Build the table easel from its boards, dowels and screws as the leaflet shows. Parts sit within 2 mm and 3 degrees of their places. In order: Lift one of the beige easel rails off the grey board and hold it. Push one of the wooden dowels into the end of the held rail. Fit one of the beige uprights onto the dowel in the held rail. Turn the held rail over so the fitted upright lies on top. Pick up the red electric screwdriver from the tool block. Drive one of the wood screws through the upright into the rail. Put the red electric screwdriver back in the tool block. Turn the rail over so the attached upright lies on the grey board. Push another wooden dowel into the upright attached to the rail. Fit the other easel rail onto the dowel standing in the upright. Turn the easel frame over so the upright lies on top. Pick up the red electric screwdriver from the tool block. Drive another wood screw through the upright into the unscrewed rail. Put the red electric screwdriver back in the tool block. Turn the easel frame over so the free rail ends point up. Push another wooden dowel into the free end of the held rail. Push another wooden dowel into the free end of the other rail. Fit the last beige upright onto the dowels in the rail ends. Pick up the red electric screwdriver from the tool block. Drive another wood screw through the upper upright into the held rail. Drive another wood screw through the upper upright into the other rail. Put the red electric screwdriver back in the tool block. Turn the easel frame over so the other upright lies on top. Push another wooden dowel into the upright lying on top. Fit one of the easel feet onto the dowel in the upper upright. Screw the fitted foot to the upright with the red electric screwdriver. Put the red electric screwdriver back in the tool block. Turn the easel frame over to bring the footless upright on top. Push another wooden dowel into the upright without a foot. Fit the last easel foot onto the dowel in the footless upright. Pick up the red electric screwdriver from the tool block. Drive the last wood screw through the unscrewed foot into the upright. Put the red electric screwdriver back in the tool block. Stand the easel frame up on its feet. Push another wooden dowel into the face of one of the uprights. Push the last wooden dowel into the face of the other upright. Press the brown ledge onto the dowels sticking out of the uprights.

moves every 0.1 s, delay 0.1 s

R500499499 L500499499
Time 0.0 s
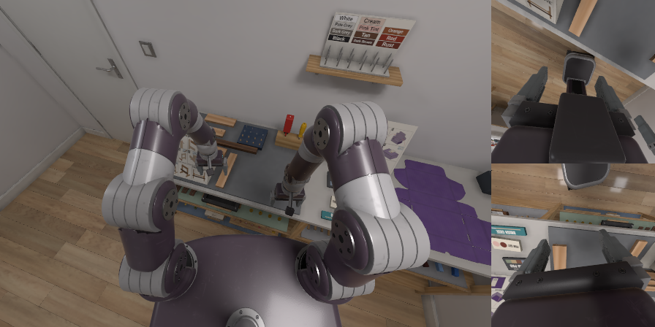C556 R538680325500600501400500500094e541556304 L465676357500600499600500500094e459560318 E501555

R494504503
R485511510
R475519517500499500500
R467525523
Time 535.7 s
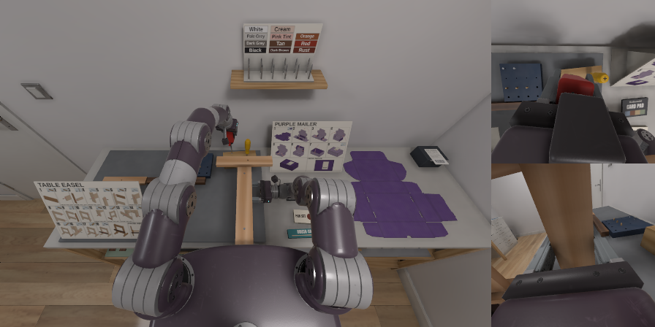C554 R495695355400500499499499600070e551636322 L480668423509588546599499483046e464587333 E499553

hold
L493489499501499500500
L485482500501498500500
L470488501502495500500
L456501503503493501500
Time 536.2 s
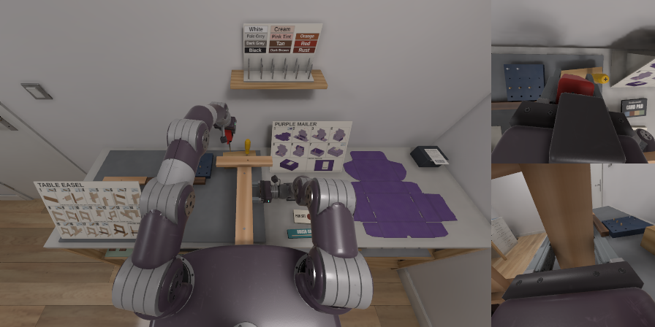C554 R495695355400500499499499600070e551636322 L475664423508588548599499485046e460584332 E499553

L449505504503492501500
L447505504503491500500
L449505503503491500500
L450505503503491500500
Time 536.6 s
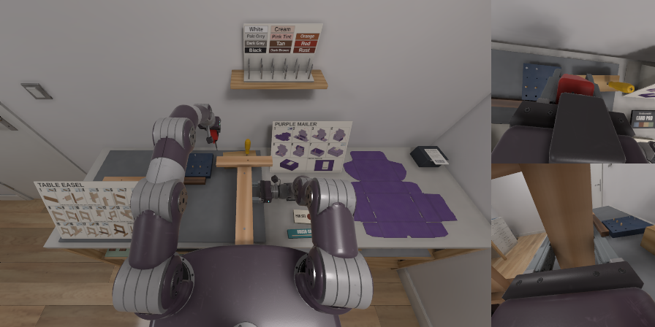C554 R495695355400501499499499600070e551636321 L453666426501585552600500498046e451585333 E499553

L449505504503491501500
L450506504503491501500
L453508503503492500500
L460511502503493500500
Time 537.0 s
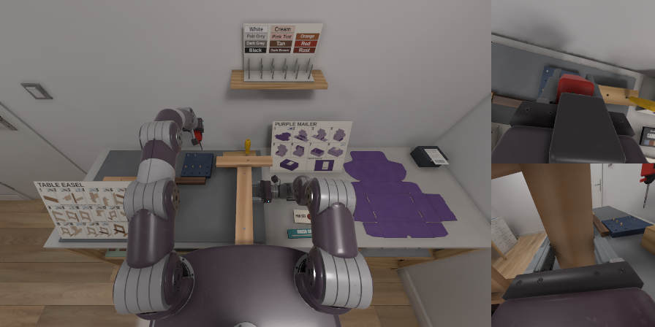C554 R495695355400501499499499600070e551635321 L431670428494583555599500511046e441590334 E499553

L476514501
L492514500
L500509499
L502503498
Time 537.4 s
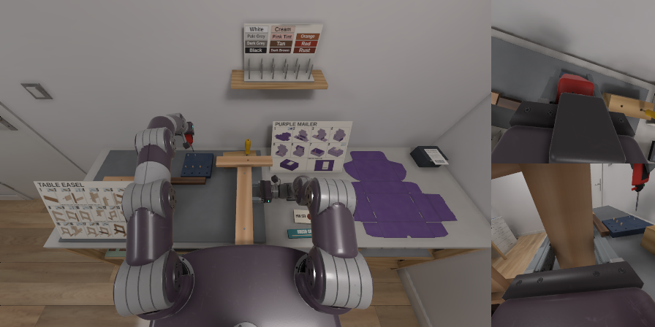C554 R495695355400501499499499600070e551636321 L423677429491582556599500516046e438596335 E499553

hold
hold
hold
L500498499
hold
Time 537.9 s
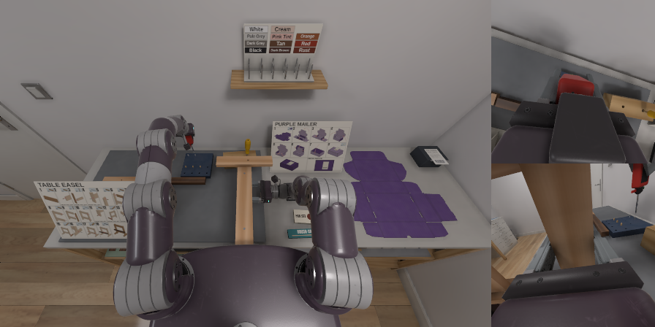C554 R495695355400501499499499600070e551636322 L423677429491582556599500516046e438597335 E499553

hold
L500498498
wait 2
L500499498
L501501498
L501503498
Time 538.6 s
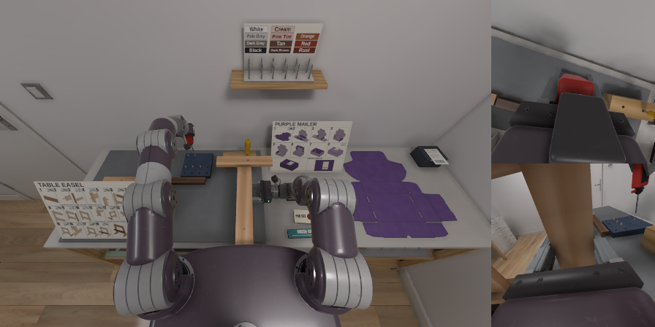C554 R495695355400501499499499600070e551636322 L423678429491582556599500516046e438597335 E499553

L501504498
L501503498
L501502499
hold
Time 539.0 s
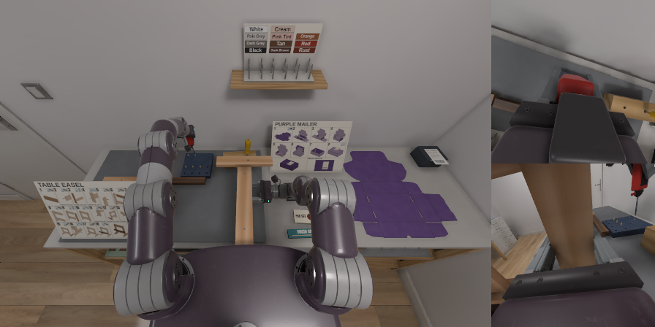C554 R495695355400501499499499600070e551636322 L423680429491582556599500516046e438599335 E499553

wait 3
L500498498
hold
L501498498
hold
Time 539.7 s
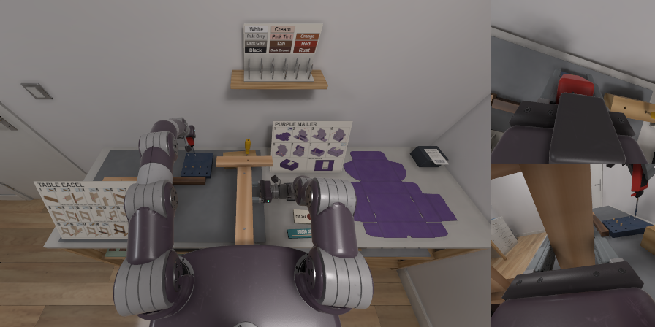C554 R495695355400501499499499600070e551636322 L423681429491582556599500516046e438599335 E499553

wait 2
L500498498
hold
L499499498
L499499498
L500500498
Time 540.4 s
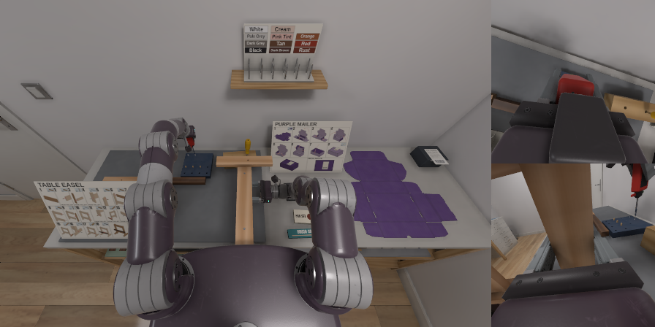C554 R495695355400500499499499600070e551636321 L423681428491582556599500516046e438599335 E499553

L500500498
L500500498
L500500498
hold
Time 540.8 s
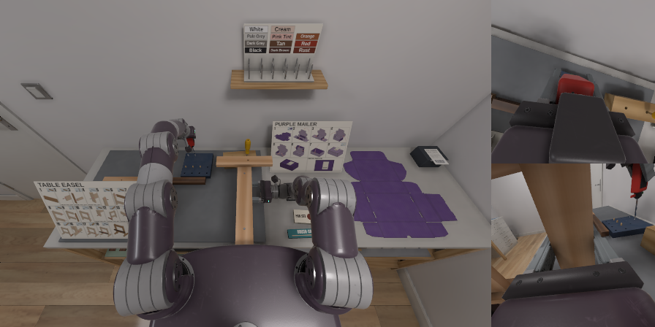C554 R495695355400500499499499600070e551636321 L423682428491582556599500516046e438600335 E499553

L500499499
L500500498
L500501498
R500499499500500500500 L500498498
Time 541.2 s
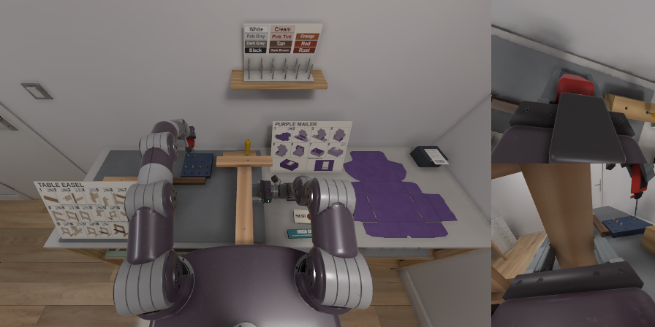C554 R495695355400500499499499600070e551636322 L423682428491582556599500516046e438600336 E499553

hold
hold
hold
hold
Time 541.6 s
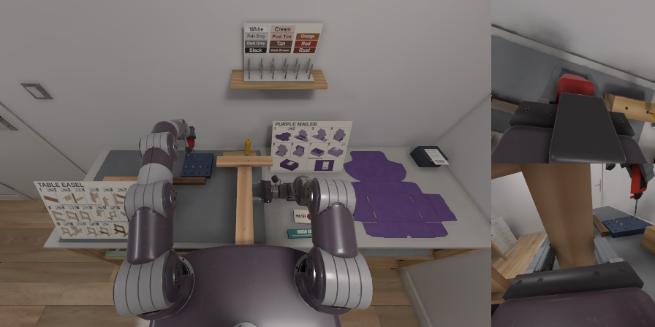C554 R495695355400500499499499600070e551636321 L423682428491582556599500516046e438600335 E499553

hold
hold
L500498499
L499499498
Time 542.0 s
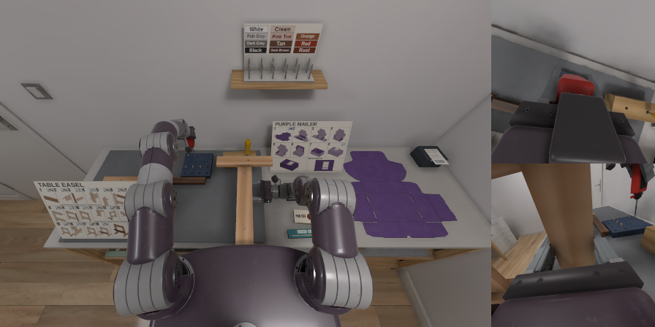C554 R495695355400500499499499600070e551636321 L423682428491582556599500516046e438600335 E499553

L499500497
L500501497
L502501497
L503501498
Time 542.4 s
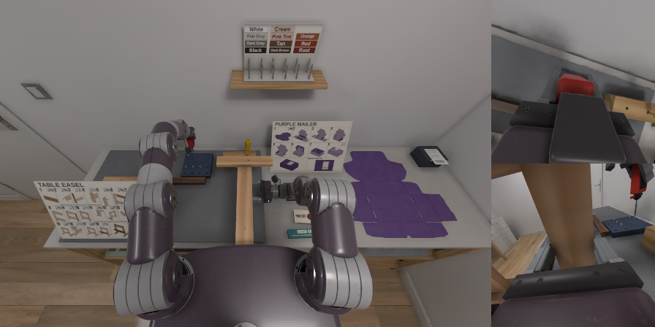C554 R495695355400500499499499600070e551636322 L423683428491582557599500516046e438600335 E499553

hold
L502501500
L501501501
L500500501
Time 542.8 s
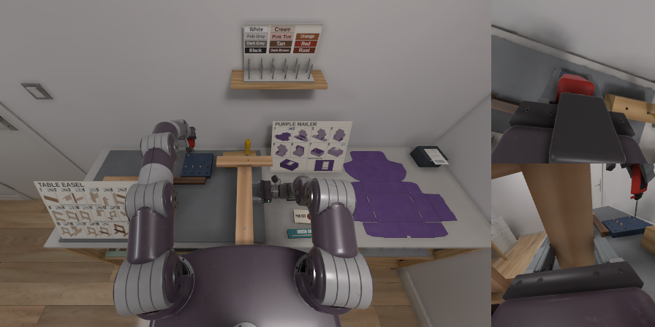C554 R495695355400500499499499600070e551636322 L424683429490582556599501516046e439601336 E499553

L499500500
L498500499
L498500498
L498500497
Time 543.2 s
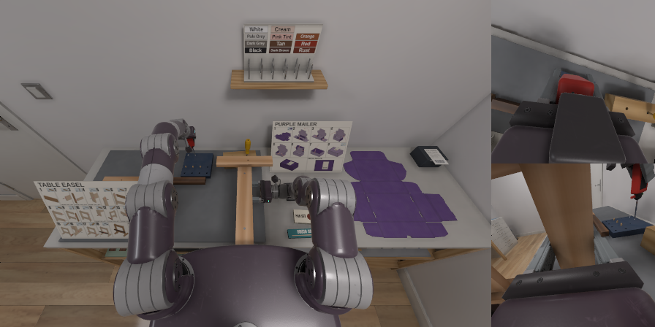C554 R495695355400500499499499600070e551636322 L423683429491582556599500516046e438601336 E499553

L499499497
L501499497
L501499498
L501500499
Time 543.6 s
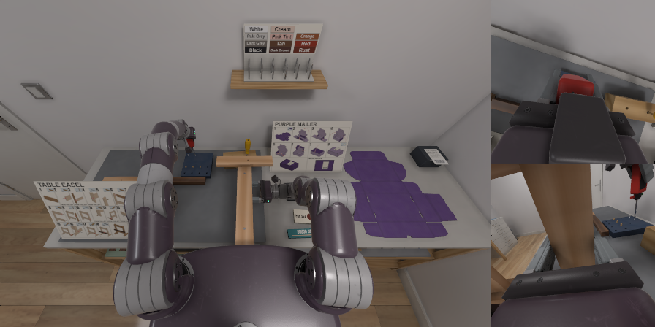C554 R495695355400500499499499600070e551636322 L423683428491582557599500516046e438600335 E499553

hold
hold
L500498498
L500496498
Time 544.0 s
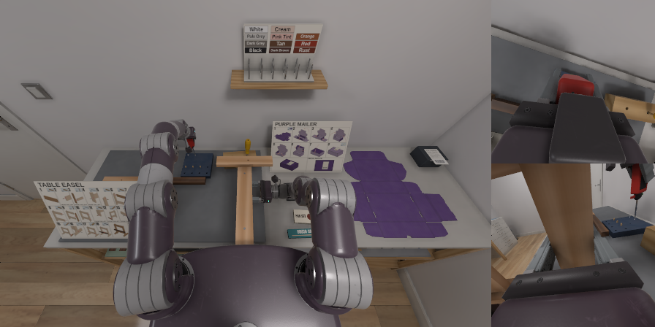C554 R495695355400500499499499600070e551636322 L423683428491582557599500516046e438600336 E499553

L500492499
L500487499
L501484499
L501485499
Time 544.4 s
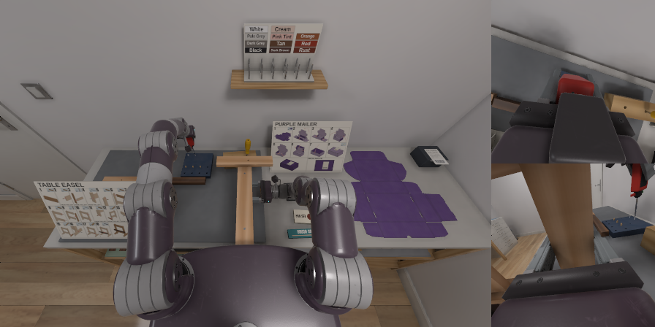C554 R495695355400500499499499600070e551636322 L423679428491582556599500516046e438597335 E499553

L500488498
L500490498
L500493499
L500496499
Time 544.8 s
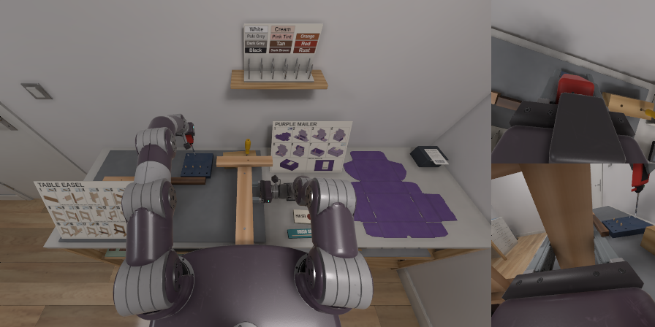C554 R495695355400500499499499600070e551636322 L423676428491582556599500516046e439595334 E499553

hold
hold
hold
hold
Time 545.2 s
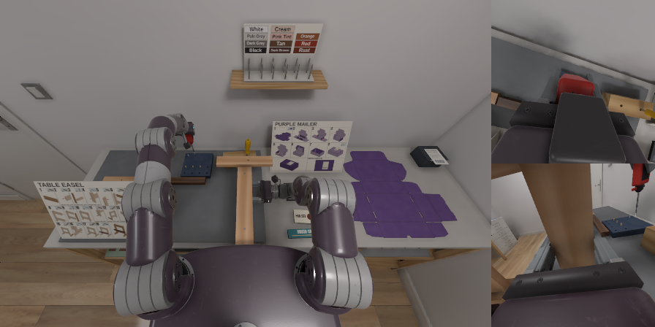C554 R495695355400500499499499600070e551636321 L423675428491582556599500516046e438594334 E499553

hold
hold
hold
L501485497
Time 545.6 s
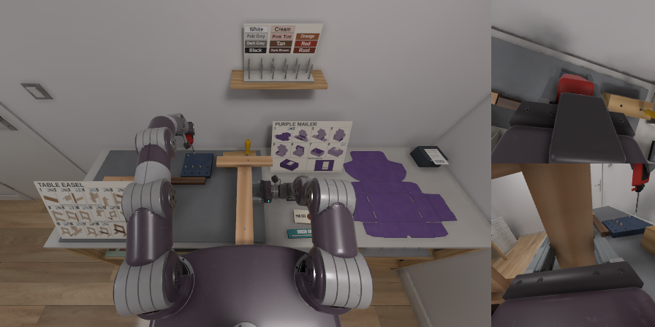C554 R495695355400500499499499600070e551636321 L423675428491582556599500516046e439594334 E499553

L504472496
L513462491499503500500
L521460485499505500500
L525458482499506500500
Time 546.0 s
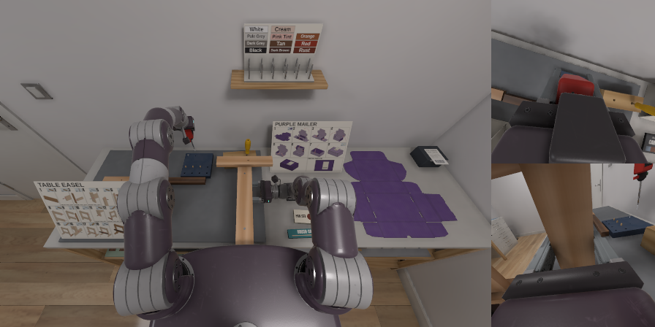C554 R495695355400500498498499600070e551636322 L428661425493582557599500512046e441581330 E499553

L526459481498507500500
L527458482498507500500
L526458482498507500500
L526459482498507500500
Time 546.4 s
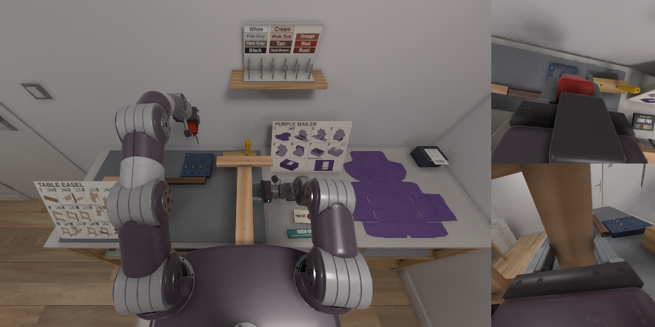C554 R495695355400500498498499600070e551636322 L440643418498583555600501502046e446565322 E499553

L526459482498507500500
L526459482498507500500
L526458482498507500500
L526458481499507500500
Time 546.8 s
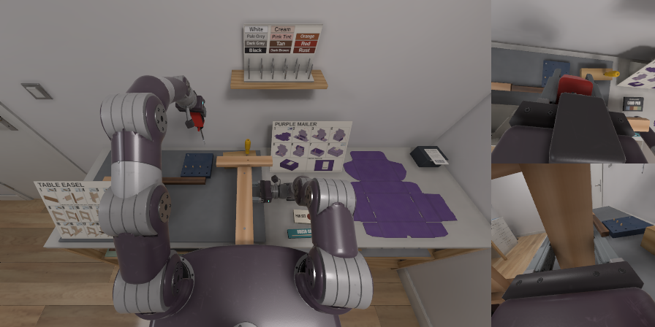C554 R495695355400500498498499600070e551636322 L451626411504585553600501492046e450554314 E499553

L527459480499507500500
L530464478498507500500
L534469477498507500500
L537477475498507500500
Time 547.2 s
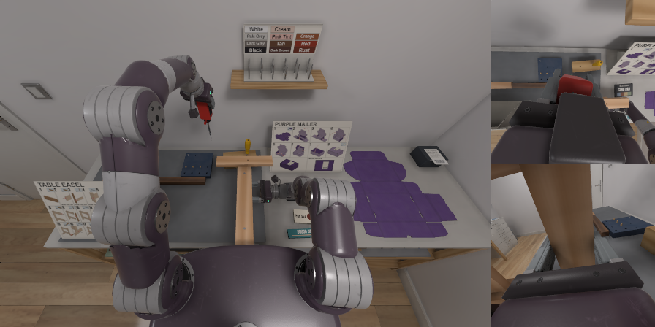C554 R495695355400500498498499600070e551636322 L465610402509586551598501482046e455546304 E499553

L540483473499507499500
L542490471499507499500
L542496471498507500500
L542499471498507500500
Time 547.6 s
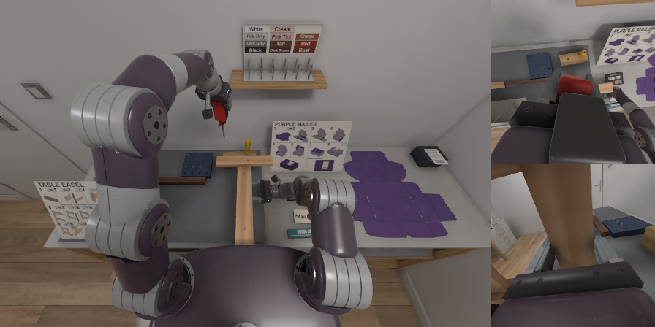C554 R495695355400500498498499600070e551636322 L483606391514587548596500472046e460541296 E499553

L543499470498507500500
L542500470498507500500
L538502473498506499500
L525508482499504499500
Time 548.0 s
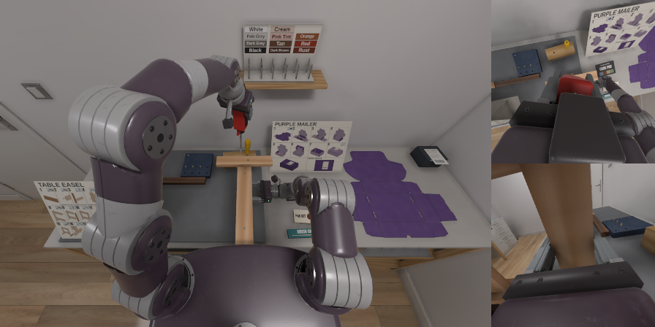C554 R495695355400500498498499600070e551636322 L501607379518588544593499463046e464539290 E499553

L510512492
L502509497500501500500
L500504498
hold
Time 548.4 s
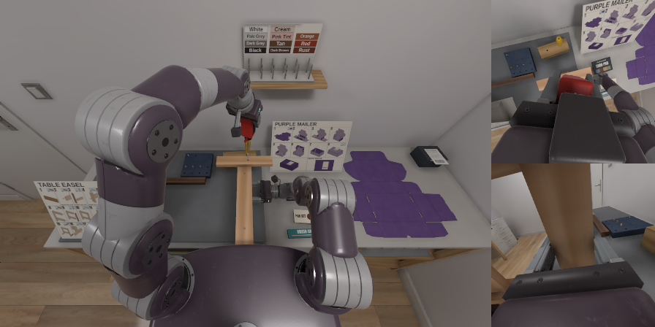C554 R495695355400500498498499600070e551636322 L504611377519588544592499461046e466540290 E499553

hold
hold
L499499498
hold
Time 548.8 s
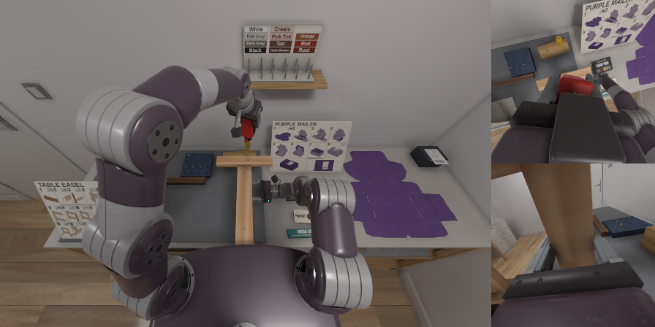C554 R495695355400500498498499600070e551636322 L504611377519588544592499461046e466540290 E499553

hold
hold
hold
hold
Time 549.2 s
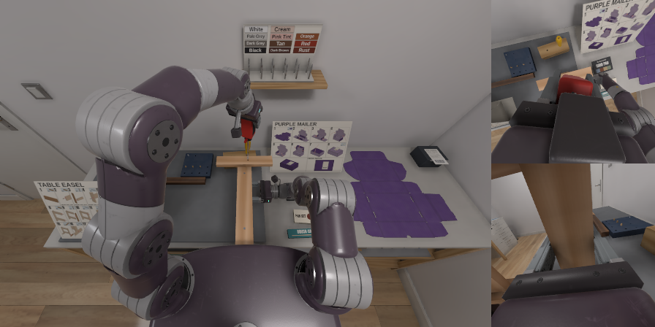C554 R495695355400500498498499600070e551636322 L504612377519588544592499461046e466540290 E499553

L499498497501500499500
L499499497
L500501498
L500503498
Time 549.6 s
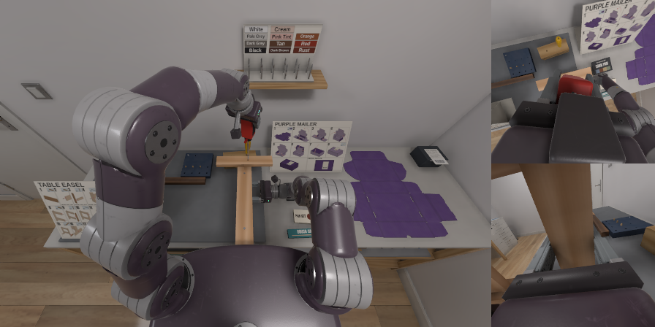C554 R495695355400500498498499600070e551636322 L504612377520587545592499461046e465539290 E499553

L500504498
L499504498
L499504498
L499503498
